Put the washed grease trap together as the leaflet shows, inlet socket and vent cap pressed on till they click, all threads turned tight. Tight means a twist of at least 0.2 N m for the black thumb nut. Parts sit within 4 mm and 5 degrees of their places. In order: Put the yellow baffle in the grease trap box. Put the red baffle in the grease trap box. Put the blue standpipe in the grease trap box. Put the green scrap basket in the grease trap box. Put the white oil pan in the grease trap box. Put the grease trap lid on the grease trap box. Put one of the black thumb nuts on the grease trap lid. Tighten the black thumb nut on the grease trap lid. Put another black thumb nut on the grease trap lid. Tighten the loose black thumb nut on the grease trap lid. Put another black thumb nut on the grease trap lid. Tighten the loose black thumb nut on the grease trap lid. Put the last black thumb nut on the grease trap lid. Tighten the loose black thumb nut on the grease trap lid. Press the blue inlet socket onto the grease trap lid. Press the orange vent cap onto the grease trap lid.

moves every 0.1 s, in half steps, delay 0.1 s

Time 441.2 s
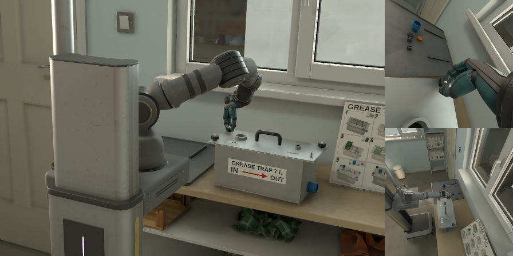C517 R539633706500600500469500595022t513522604i518558605m503556605e528565611

R497502499500608500500t504529487i499478492m501492496
R500502500500606500500t505526489i499481493m501493497
R500500500500600500500t506524491m501493498e360416590
R501498502502594499500t507521493i498484495m500494499
R501496502502592499500t507518494i498486496m500495499e380470579
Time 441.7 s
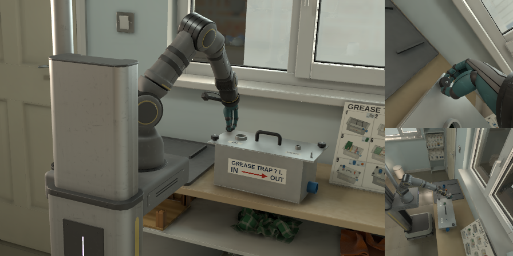C517 R538634705499600499545501589018t509525603i519556605m504555604e506542622

R501496502502594499500t507514496i498489497m500497499
R503496503499600498500t507510498i498491498m500499500
R503496503498606496500t506507499i499493499
R503498503498612496500t504506499i499495499m500501501e464532557
R501498502498610496500t502505499i500497499m500501500
